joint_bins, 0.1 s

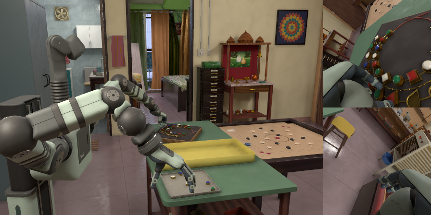R joints 163 60 42 105 70 -13 -51, 479 -362 235, 0 0 -100, 100 0 0, 81, tips 13 -10 103, 18 89 104, 3 90 105, -11 90 102. L joints 147 48 -44 72 -7 -16 -10, 410 713 66, 4 -2 -100, -68 -74 -1, 13, tips 13 -21 105, 13 -57 105, 5 -36 60, -8 -34 55. Torso joints 620. Base. Camera 487 -1018 595, -5 97 -23, 100 5 -1

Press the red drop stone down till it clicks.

128 128 128 128 128 128 128 255 128 128 128 128 128 128 128 128 128 128 128 128 125 131 131 122 127 124 129 41 128 128 128 128 128 128 128 128 129 128 128 128 128 128 128 128
